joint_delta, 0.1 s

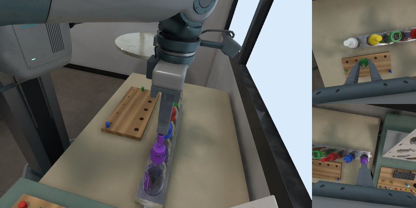R joints 110 30 -102 86 -72 89 -135, 665 -170 291, -1 0 -100, 15 -99 0, 0. L joints 104 44 -97 118 101 -88 82, 525 202 227, -1 0 -100, 15 -99 0, 31. Torso joints 703. Base. Camera 735 -447 559, -26 77 -59, 92 38 9

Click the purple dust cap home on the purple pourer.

R507507506585503485576500 L532406525407547475504490 B500500500
